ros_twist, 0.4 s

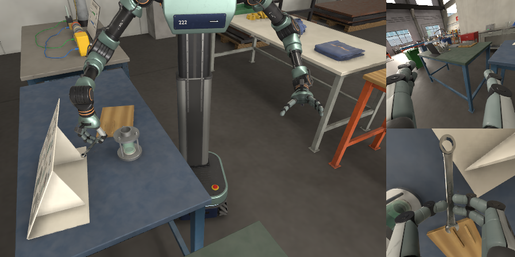R 402 -485 64, 0 -1 -100, -36 -93 0, 7, tips 0 -13 130, 12 11 131, -12 11 132. L 467 379 202, 91 -40 -7, -41 -87 -28, 126, tips 0 75 145, 12 -74 147, -12 -74 147. Base. Camera 1335 -159 808, -80 9 -60, 11 99 0

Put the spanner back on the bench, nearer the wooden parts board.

right_twist: {linear: {x: -0.111, y: -0.001, z: -0.038}, angular: {x: 0.01, y: 0.00, z: 0.96}}
right_gripper: {position: 0.000}
right_thumb: {thumb_x: 0.000, thumb_y: 0.003, thumb_z: -0.003}
right_index: {index_x: 0.000, index_y: -0.005, index_z: -0.005}
right_middle: {middle_x: 0.000, middle_y: -0.002, middle_z: -0.003}
left_twist: {linear: {x: 0.000, y: 0.000, z: 0.000}, angular: {x: 0.00, y: 0.00, z: 0.00}}
left_gripper: {position: 0.126}
left_thumb: {thumb_x: 0.000, thumb_y: 0.000, thumb_z: 0.000}
left_index: {index_x: 0.000, index_y: 0.000, index_z: 0.000}
left_middle: {middle_x: 0.000, middle_y: 0.000, middle_z: 0.000}
cmd_vel: {linear: {x: 0.000, y: 0.000}, angular: {z: 0.000}}
